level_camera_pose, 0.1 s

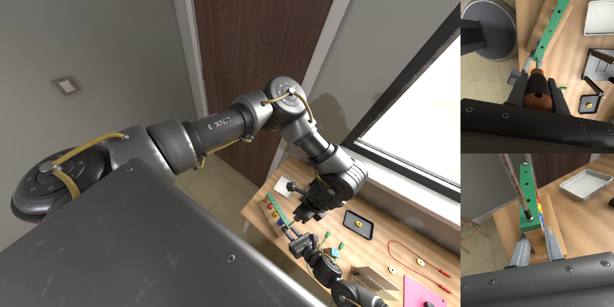R 273 798 176, -37 47 80, 91 0 42, 24. L 270 610 180, 1 100 -1, 80 0 60, 32. Base. Camera 872, 0 78 62, 100 0 0
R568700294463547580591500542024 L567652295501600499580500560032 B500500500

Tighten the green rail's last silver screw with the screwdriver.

R568700294463547580591500542018 L568653295500600500600500507000
